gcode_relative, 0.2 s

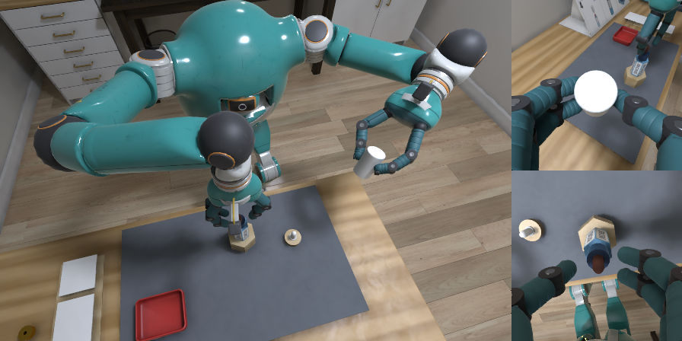R 525 -148 998, 0 0 -100, -25 -97 0, 38, tips 0 -28 145, 12 27 146, -12 27 146. L 551 102 1096, 35 -79 -51, -92 -40 0, 25, tips 0 22 145, 12 -21 146, -12 -20 146. Base. Camera 744 -187 1496, -52 18 -84, 35 94 -1

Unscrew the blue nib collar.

T1 G91 G1 X-0.2 Y0.3 Z-17.5 A0.1 B0.0 C-5.7 S31.6
T1 M100 (index) 0.0 -1.1 0.0
T1 M100 (middle) 0.0 -1.1 0.0
T2 G91 G1 X0.0 Y0.0 Z0.0 A0.0 B0.0 C0.0 S10.0
